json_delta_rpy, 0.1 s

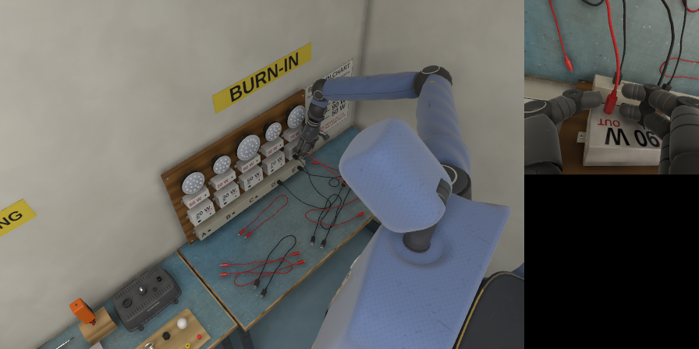R 729 -690 157, 15 13 -98, -3 99 13, 23, tips 0 -24 159, 15 22 160, -15 21 160. Base. Camera 8 395 1424, 47 -50 -73, -78 -61 -8

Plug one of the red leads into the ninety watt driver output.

{"arm": {"position": {"x": -2.3, "y": 0.1, "z": 0.6}}}
